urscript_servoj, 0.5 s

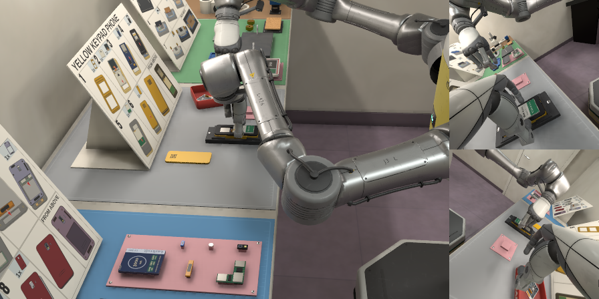R joints 80 57 -49 92 116 -81 -35, 650 -162 85, -1 0 -100, 0 100 0, 15, tips 16 29 122, 18 73 123, 7 47 80, -11 43 71. L joints 73 43 -45 101 103 -78 -15, 607 27 26, -10 -2 -99, -4 100 -1, 24, tips 15 -23 123, 17 -78 124, 7 -49 67, -11 -47 60. Torso joints 454. Base. Camera 467 1250 740, 13 -84 -53, -99 -13 -4
servoj([1.3909, 1.0032, -0.8494, 1.6069, 2.0330, -1.4208, -0.6092]) # right
rq_move(218) # right
set_thumb([0.016, 0.029, 0.122]) # right
set_index([0.018, 0.073, 0.123]) # right
set_middle([0.007, 0.047, 0.080]) # right
set_ring([-0.011, 0.043, 0.071]) # right
servoj([1.2724, 0.7459, -0.7833, 1.7614, 1.7940, -1.3652, -0.2637]) # left
rq_move(196) # left
set_thumb([0.015, -0.023, 0.123]) # left
set_index([0.017, -0.078, 0.124]) # left
set_middle([0.007, -0.049, 0.067]) # left
set_ring([-0.011, -0.047, 0.060]) # left
set_torso([0.454])
set_base([0.000, 0.000, 0.0000])

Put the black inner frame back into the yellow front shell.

servoj([1.3915, 1.0000, -0.8503, 1.6005, 2.0327, -1.4227, -0.6120]) # right
set_index([0.017, 0.073, 0.123]) # right
servoj([1.2611, 0.7408, -0.7947, 1.7601, 1.7815, -1.3623, -0.2688]) # left
rq_move(233) # left
set_thumb([0.017, -0.040, 0.118]) # left
set_index([0.020, -0.061, 0.118]) # left
set_base([0.000, 0.000, -0.0003])
